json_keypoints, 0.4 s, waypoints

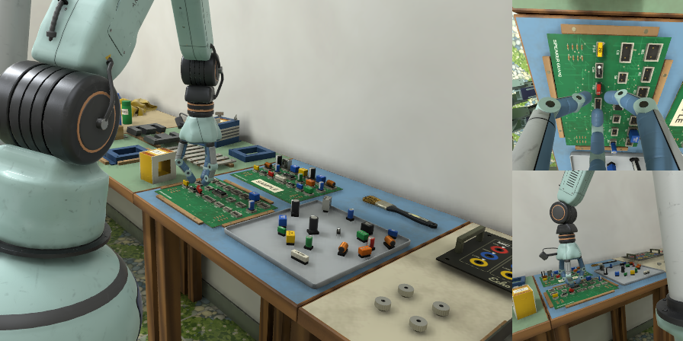R 294 308 51, 0 0 -100, 95 -32 -1, 22, tips 0 -18 147, 17 10 147, -17 9 147. Base. Camera -108 -641 411, 48 82 -31, 87 -49 3
{"arm": {"points": [294.1, 308.0, 170.7, 273.8, 314.9, 50.8, 313.3, 301.5, 50.6], "thumb": [0.0, -18.3, 146.6], "index": [16.6, 9.6, 146.6], "middle": [-16.7, 9.2, 146.9]}, "base": [0.0, 0.0, 0.000]}

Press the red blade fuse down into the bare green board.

{"arm": {"points": [294.1, 307.8, 171.0, 274.6, 315.1, 51.1, 312.6, 300.9, 50.9], "thumb": [0.0, -17.9, 146.5], "index": [16.0, 9.2, 146.4], "middle": [-15.7, 9.2, 146.9]}}
